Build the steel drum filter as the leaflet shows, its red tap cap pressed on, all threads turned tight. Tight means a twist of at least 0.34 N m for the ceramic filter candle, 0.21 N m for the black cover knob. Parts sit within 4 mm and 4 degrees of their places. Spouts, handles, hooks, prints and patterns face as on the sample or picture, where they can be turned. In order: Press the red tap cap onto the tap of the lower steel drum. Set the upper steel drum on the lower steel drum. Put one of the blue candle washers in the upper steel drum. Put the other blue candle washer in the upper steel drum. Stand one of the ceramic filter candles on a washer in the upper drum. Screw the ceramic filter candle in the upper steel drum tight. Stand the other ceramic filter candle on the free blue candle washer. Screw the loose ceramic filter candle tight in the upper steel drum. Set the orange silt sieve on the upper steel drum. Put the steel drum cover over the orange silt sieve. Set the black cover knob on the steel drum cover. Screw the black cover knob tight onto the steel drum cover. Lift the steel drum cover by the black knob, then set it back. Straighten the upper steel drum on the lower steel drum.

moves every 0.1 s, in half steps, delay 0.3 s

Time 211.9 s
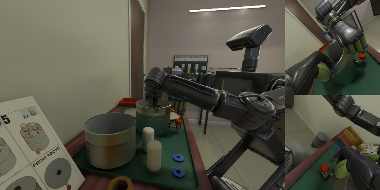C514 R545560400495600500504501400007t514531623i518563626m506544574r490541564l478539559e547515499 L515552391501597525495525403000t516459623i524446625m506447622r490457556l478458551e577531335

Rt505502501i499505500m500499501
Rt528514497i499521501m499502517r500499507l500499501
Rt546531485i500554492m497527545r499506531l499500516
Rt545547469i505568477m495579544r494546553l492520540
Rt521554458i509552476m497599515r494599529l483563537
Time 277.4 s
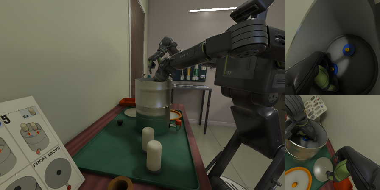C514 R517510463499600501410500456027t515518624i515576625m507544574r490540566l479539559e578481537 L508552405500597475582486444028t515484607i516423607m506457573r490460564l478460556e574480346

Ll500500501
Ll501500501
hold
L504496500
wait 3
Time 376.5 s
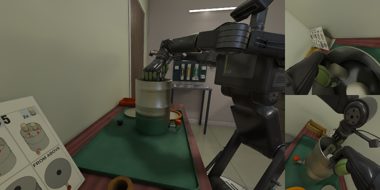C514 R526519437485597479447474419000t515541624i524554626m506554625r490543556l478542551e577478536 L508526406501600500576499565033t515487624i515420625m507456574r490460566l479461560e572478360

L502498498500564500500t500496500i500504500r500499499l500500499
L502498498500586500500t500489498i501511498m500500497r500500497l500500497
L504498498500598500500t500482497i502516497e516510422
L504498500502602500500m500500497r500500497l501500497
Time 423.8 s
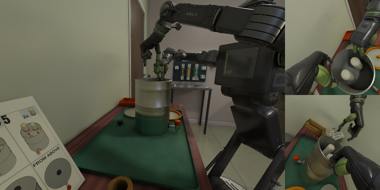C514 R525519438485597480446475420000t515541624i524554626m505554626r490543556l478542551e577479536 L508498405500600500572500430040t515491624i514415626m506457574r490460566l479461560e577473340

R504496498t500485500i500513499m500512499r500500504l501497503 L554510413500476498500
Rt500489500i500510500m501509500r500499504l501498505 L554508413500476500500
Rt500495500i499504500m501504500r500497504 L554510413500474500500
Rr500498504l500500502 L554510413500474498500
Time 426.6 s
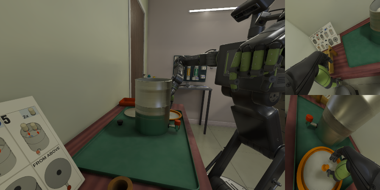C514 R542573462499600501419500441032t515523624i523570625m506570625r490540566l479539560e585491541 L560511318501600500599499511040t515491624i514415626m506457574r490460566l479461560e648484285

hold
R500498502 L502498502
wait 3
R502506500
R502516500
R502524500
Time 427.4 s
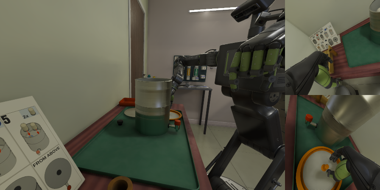C514 R542573462499600501419500441032t515523624i523570625m506570625r490540566l479539560e585491541 L560511318501600500599499510040t515491624i514415626m506457574r490460566l479461559e648484285

R504528500
R504526500 L502498502
R502518500
R502510502
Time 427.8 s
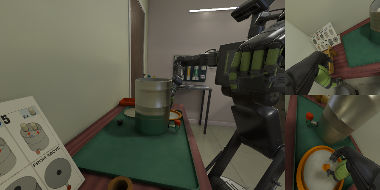C514 R542577462499600501419500441032t515523624i523570625m506570625r490540566l479539560e584492540 L560511318501600500599499511040t515491624i514415626m506457574r490460566l479461560e648484285

hold
R502498500
Rt500504500i500496500m500495500
hold
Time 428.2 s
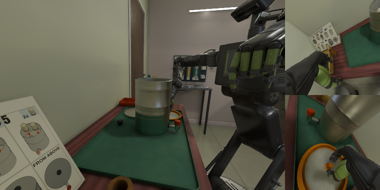C514 R542581462499600501419500441032t515523624i523570625m506570625r490540566l479539560e582493539 L560511318501600500599499511040t515491624i514415626m506457574r490460566l479461560e648484285

Rt500504500i500496500m500495500
Rt500503500i500496500m500495500
Rt500503500i500496500m500495500
Rt500503500i500496500m500495500
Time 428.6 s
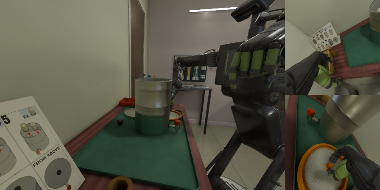C514 R542581462499600501419500441025t515526624i523567625m506566625r490540566l479539560e582493539 L560511318501600500599499511040t515491624i514415626m506457574r490460566l479461560e648484285

Rt500503500i500496500m500495500
Rt500504500i500496500m500495500
Rt500504500i500496500m500495500
Rt500499500i500496500m500499500
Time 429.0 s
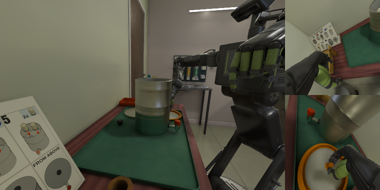C514 R542581462499600501419500441017t515530624i523562625m506560625r490540566l479539560e582493539 L560511318501600500599499511040t515491624i514415626m506457574r490460566l479461560e648484285

Rt500501500i500499500m500499499
Rt501509498i499497499m500496498r500500499l500500499
Rt501518495i499495498m500492497r500500497l500500497
Ri499494498
Ri499493497m499492496r500500497l501500497
Rr500500497l501501498
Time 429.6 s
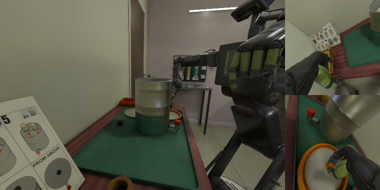C514 R542581462499600501419500441011t515531624i523558625m506557625r490540566l479539559e582493539 L560511318501600500599499511040t515491624i514415626m506457574r490460566l479461560e648484285

Rl501501498
Ri499493498m500492497r500500497l500500498
Rl500500498
Rr500501497l500500498
hold
Rr500501498l500501498
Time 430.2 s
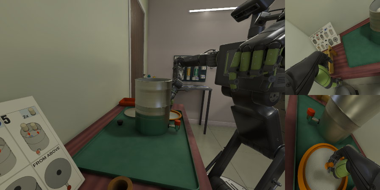C514 R542581462499600501419500441010t515532624i524558625m506556625r490540561l479540555e582493539 L560511318501600500599499511040t515491624i514415626m506457574r490460566l479461560e648484285

hold
Rr500501498
hold
hold
R502490502r499502499l500501499
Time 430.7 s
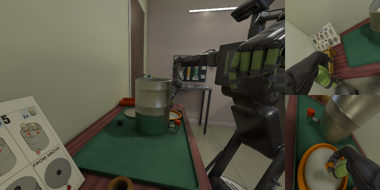C514 R542581462498600501419500441010t515532624i524558625m507556626r490541557l478541551e582493539 L560511318501600500599499511040t515491624i514415626m506457574r490460566l479461560e648484285

R502476502
R498456502
R494438504
R484420512500498500500t502517495m499491496
R476406519500496500500t502519493i498492497m499490495
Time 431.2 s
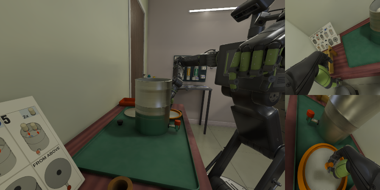C514 R542578462499600501419500441010t515532624i524558625m507557626r490543555l478542550e583493540 L560511318501600500599499511040t515491624i514415626m506457574r490460566l479461560e648484285

R473400521500496500500t502521493i498491497m499489495
R473402521500496500500t502521492i498490496
R473400521500496500500
R473402521500496500500
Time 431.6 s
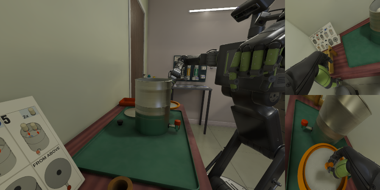C514 R538560465498600501420500440009t515533624i524558625m506556626r490543555l478542550e591490544 L560511318501600500599499510040t515491624i514415626m506457574r490460566l479461560e648484285

R471400521500496500500
R473400521500496498500
R472400519500496500500
R470402515500496500500
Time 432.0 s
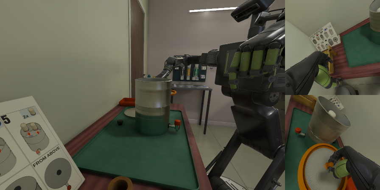C514 R532539470498600501422499438009t516533624i524558625m506556626r490543555l478542550e597488546 L560511318501600500599499511040t515491624i514415626m506457574r490460566l479461560e648484285

R470402503500496500500
R468404487500496500500e451466477
R467416461500494500500e437456468
R468432437502494500500e431450460
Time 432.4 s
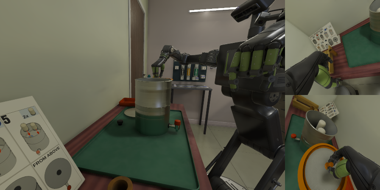C514 R525518473499600501423500436009t516533624i524558625m506556626r490543555l478542550e594486545 L560511318501600500599499511040t515491624i514415626m506457574r490460566l479461560e648484285

R476458417502494500500
R482480402
R485500398498496500500 L504498500
R489510396
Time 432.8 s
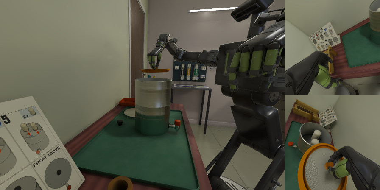C514 R517501463499600501426500432009t516533624i524558625m506556626r490543555l478542550e581478538 L560511318501600500599499511040t515491624i514415626m506457574r490460566l479461560e648484285

R491514398500496502500e444470437
R491514400500496502500
R494512404
R494514412498498500500
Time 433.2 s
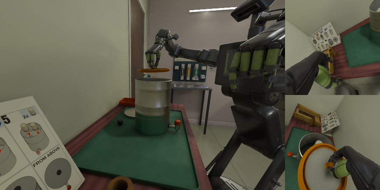C514 R514502441499600501428500430009t516533624i524558625m506556626r490543555l478542550e566471526 L560511318501600500599499511040t515491624i514415626m506457574r490460566l479461560e648484285

R494508432498496502500
R499504460
R502500484
hold
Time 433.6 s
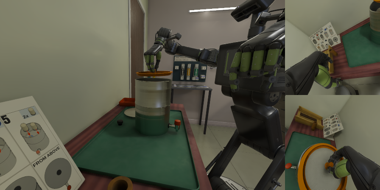C514 R512505420499600501430500428009t516533624i524558625m506556626r490543555l478542550e556466511 L560511318501600500599499511040t515491624i514415626m506457574r490460566l479461560e648484285

hold
hold
hold
hold
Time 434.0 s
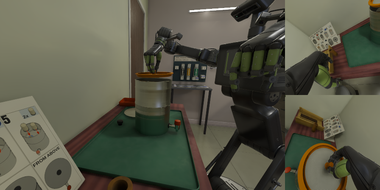C514 R512506416498600501431499428009t516533624i524558625m506556626r490543555l478542550e553466506 L560511318501600500599499511040t515491624i514415626m506457574r490460566l479461560e649484285

hold
R502498504
hold
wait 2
R502508504500500502500
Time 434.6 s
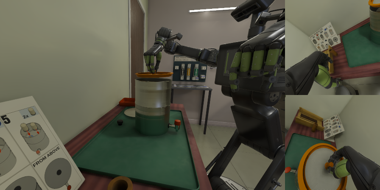C514 R512506416498600501431499428009t516533624i524558625m506556626r490543555l478542550e553466507 L560511318501600500599499511040t515491624i514415626m506457574r490460566l479461560e648484285

R502520506500500506500
R502524506
R502522504500500504500
R502520502
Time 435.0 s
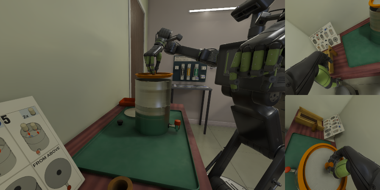C514 R512507417497600501431499428009t516533624i524558625m506556626r490543555l478542550e553466507 L560511318501600500599499511040t515491624i514415626m506457574r490460566l479461560e648484285

R500516502e500502502
R502508502
R502500502
hold
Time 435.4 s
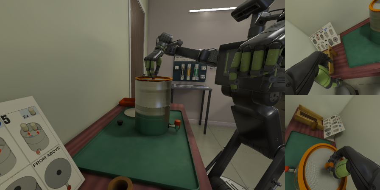C514 R511513417495600501431497428009t516533624i524558625m506556626r490543555l478542550e553469508 L560511318501600500599499511040t515491624i514415626m506457574r490460566l479461560e648484285

hold
Rt501510497i499495498m500494497
Rt501500500i500499500m500499500
Rt500498500i500502500m500502500
Rt500496500i500504500m500504500
Rt499491500i500511500m500514499r500499502l500499501
Rt499491500m500514499r501496504l501498505
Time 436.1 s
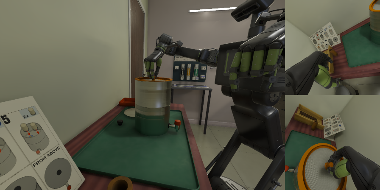C514 R511513417495600501431497428011t516531624i524559625m506557626r490543555l478542550e553468508 L560511318501600500599499511040t515491624i514415626m506457574r490460566l479461560e648484285

Rt500496500i500506500m500509500r500499505l500498504
Rm500501500r500499503l501498506
Rr500501505
Rt500501500l501500504
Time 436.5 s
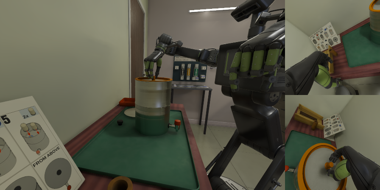C514 R511513417495600501431497428031t515523624i524569625m506570625r490541558l478540553e553468508 L560511318501600500599499511040t515491624i514415626m506457574r490460566l479461560e648484285

R502496502l501500502
Rr500500502
Rl500500501
hold
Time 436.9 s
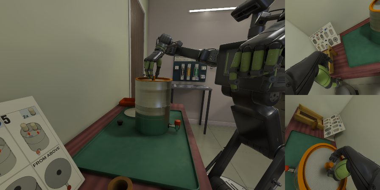C514 R511513417495600501431497428030t515524624i524569625m506569625r490541564l479539558e553468508 L560511318501600500599499511040t515491624i514415626m506457574r490460566l479461560e648484285

Rr500499501
hold
R502494502
R502486502
R502476502
R502464502
R502462502
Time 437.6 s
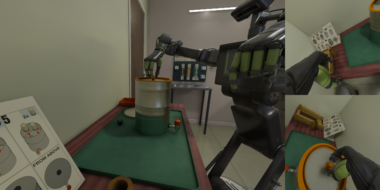C514 R511513417495600501431497428030t515524624i524569625m506569625r490540566l479539560e553468508 L560511318501600500599499511040t515491624i514415626m506457574r490460566l479461560e648484285

R502470502
R502482502
hold
hold
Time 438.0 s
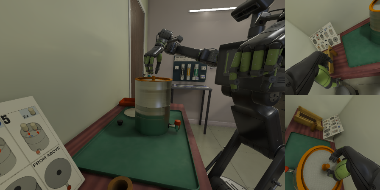C514 R511507417495600501431497428030t515524624i524569625m506569625r490540566l479539560e554466508 L560511318501600500599499511040t515491624i514415626m506457574r490460566l479461560e648484285

hold
Rt499499500i499502500
Rt499492501i498511502m499491494
Rt499479502i496524502m499478478
Rt500469500i494528500m499478463
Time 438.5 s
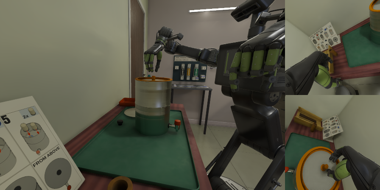C514 R511504417495600501431497428030t515524624i524569625m506569625r490540566l479539560e554465507 L560511318501600500599499511040t515491624i514415626m506457574r490460566l479461560e648484285

Rt501472497i497524496m499485459
Ri497515496m500495473
Ri498506498m501498487
Ri496505498m501500495
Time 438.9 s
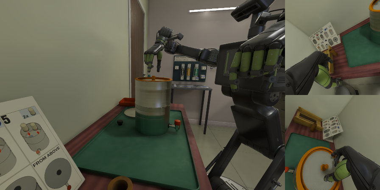C514 R511505417495600501431497428056t515500626i520596627m505547595r490540566l479539560e554465507 L560511318501600500599499511040t515491624i514415626m506457574r490460566l479461560e648484285

Ri497503499
hold
hold
hold
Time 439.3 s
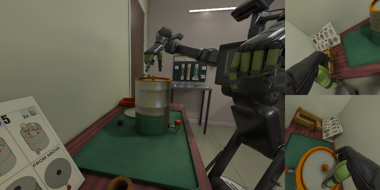C514 R511505417495600501431497428071t515488623i516605624m506544575r490540566l479539560e554465507 L560511318501600500599499511040t515491624i514415626m506457574r490460566l479461560e648484285

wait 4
R500498504t500502501i500497501
R490500512498502500500t500516501i500483500
R477502525498506500500t500517499
R459504541500510500500i500487495
R445506553500512498500t500508493i500487483e506506514
R439510560500514498500t501510486i501489485
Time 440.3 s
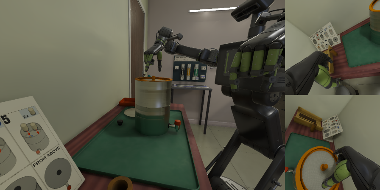C514 R510505418495600500430497428065t515492624i515600625m506544574r490540566l479539560e554466508 L560511318501600500599499511040t515491624i514415626m506457574r490460566l479461560e648484285

R440512562500514500500t501510486i501490489
R450528561500516500500t501511489i501491497
R458540561500516500500t501511495i501489499
R467552559500516500500t500507498i500495500
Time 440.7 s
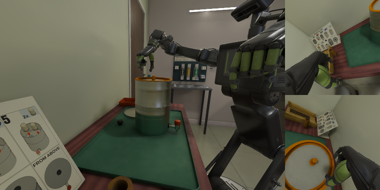C514 R499506428496600501424497435036t516510617i516578611m506544574r490540566l479539560e555468511 L560511318501600500599499511040t515491624i514415626m506457574r490460566l479461560e648484285

R475560557500516500500t500507500i500498500
R487566552500516500500t500503499i501495498m500500499r500500499l500500499e513520522
R493570548500516500500t500499500i500498500m500499500r499500500l501500500
R497570546498516500500t500501500
